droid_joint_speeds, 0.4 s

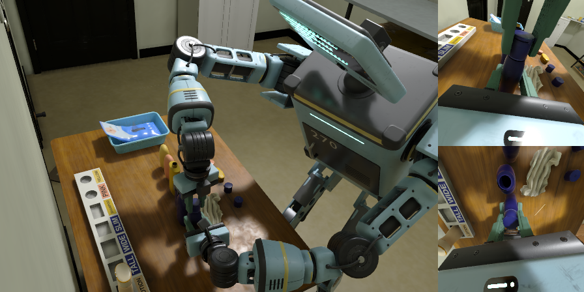R joints 139 33 -114 100 102 -73 159, 526 -163 834, -1 0 -100, -99 13 1, 28. L joints 85 -2 -57 49 117 -68 92, 525 -164 774, -33 -91 -24, -94 34 1, 35. Torso joints 321. Base. Camera 989 350 1598, -56 -54 -62, -73 68 7

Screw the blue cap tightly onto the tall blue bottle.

[0.01, 0.00, -0.02, 0.00, 0.01, 0.02, 0.16, 1.00, 0.00, 0.00, 0.00, -0.01, 0.00, 0.00, 0.00, 1.00, 0.001, 0.000, 0.000, 0.000]
